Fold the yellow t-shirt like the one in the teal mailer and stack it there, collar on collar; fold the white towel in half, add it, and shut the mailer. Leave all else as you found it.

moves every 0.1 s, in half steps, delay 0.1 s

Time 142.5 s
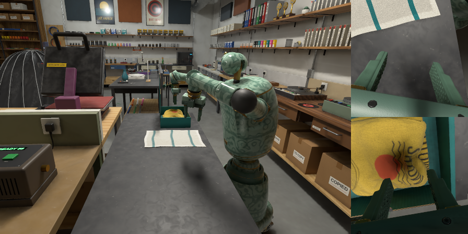C518 R501604648500600500490501599047e562560685 L524585500499598521591510461063e565542430

R496548505
R498546504
R498542501
R500538500
R500536500
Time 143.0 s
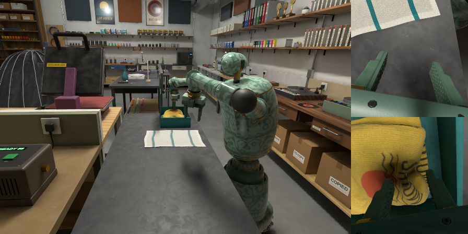C518 R499616650500600500490500600047e562563685 L524585500499598521591510461063e565542430

R501534502500500500500
R501520502
R502508499
R502500499
hold
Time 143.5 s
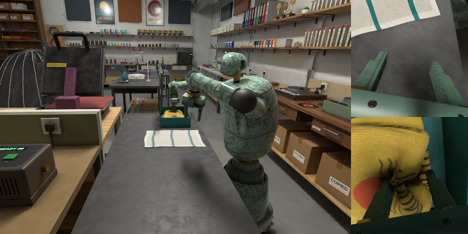C518 R499623650500600500490500600047e562564685 L524585500499598521591510461063e565542430

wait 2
R501502502
R500504500500500500491
R502504496
R502502493500500500490
R503500490
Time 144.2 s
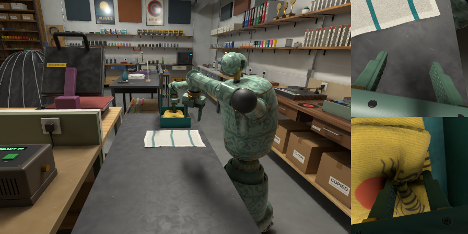C518 R499624650500600500490500600038e562564685 L524585500499598521591510461063e565542430

R502500489500500500490
R502500489
R501500492500500500490
R501500492
R503500490500500500495
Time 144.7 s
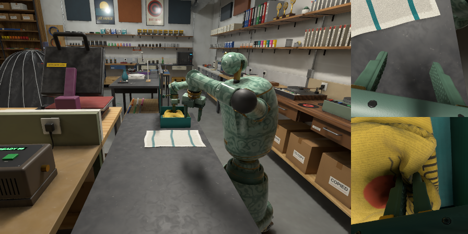C518 R499624647500600500490500600010e561564685 L524585500499598521591510461063e565542430

R503500490500500500495
R501500492
R501498494
hold
hold
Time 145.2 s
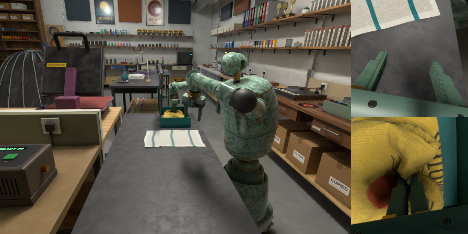C518 R500624645500600500490500600006e560564684 L524585500499598521591510461063e565542430

R502500499
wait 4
R500486497
R502472496e496486498
R502466493
R502464493
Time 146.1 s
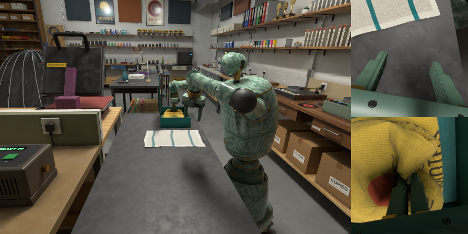C518 R500620644500600500490500600006e560563684 L524585500499598521591509461063e565542430

R501466492
R501464492
R503464490
R502464489
R503464488
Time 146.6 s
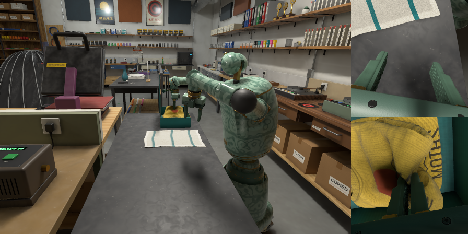C518 R500611642500600500490500600006e559560684 L524585500499598521591510461063e564542430

R502462486
R504462485501500502500
R502460483500500503500
R503460480500500503500
R503460478500500503500
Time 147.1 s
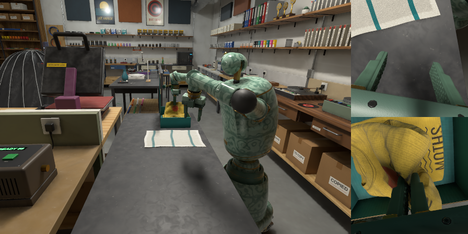C518 R501602638499600500490500600006e557557683 L524585500499598521591510461063e564542430

R503460475
R504460472500500503500
R504458469
R503458468500500503500
R503458468500500503500
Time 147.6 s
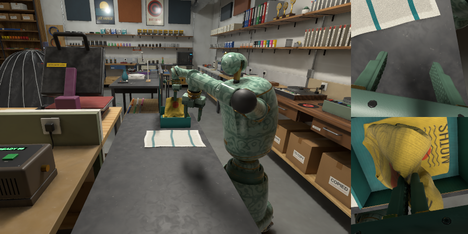C518 R501591631497600500490500600006e555551680 L524585500499598521591509461063e564542430

R505458466500500503500
R505456466500500503500
R505454466498500504500
R505452466499500506500
R505450466
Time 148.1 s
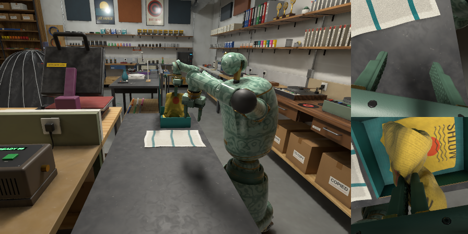C518 R502580622494600499490500600006e551544676 L524585500499598521591509461063e564542430

R503450465500500503500
R503450465498500504500
R503456465499500506500
R505462464499500506500
R504472459
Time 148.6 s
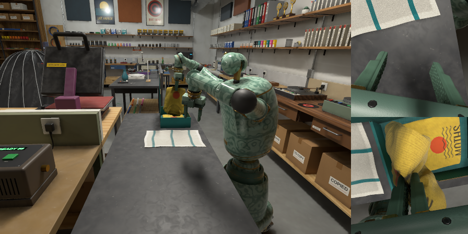C518 R503568613490599499490500600006e549535670 L524585500499598521591509461063e564542430

R504480459500500503500
R503488458500500503500
R505492456
R505496454
R507496452
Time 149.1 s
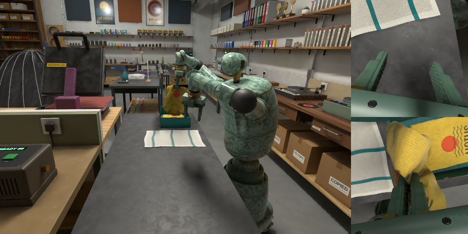C518 R504564602488599499490500600006e546529663 L524585500499598521591509461063e564542430

R505496454
R506496455
R506498458
R505498461
R505500464
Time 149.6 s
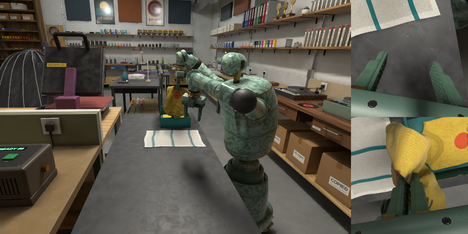C518 R505564590488599499490500600006e542525655 L524585500499598521591510461063e564542430

R505502466499500498500
R506508468499500496500
R507514470
R505518471500500497500
R507522472500500497500
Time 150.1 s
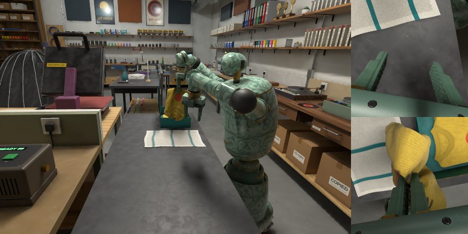C518 R506566582490600499490500600006e538523649 L524585500499598521591509461063e564542430

R506524475499500496500
R505522476
R504514485
hold
R503498500500500500500
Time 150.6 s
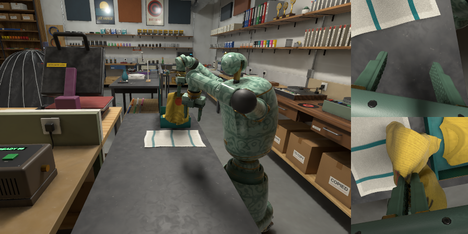C518 R507571576493600499490501600006e535524644 L524585500499598521591510461063e564542430

R501498502
hold
hold
hold
hold
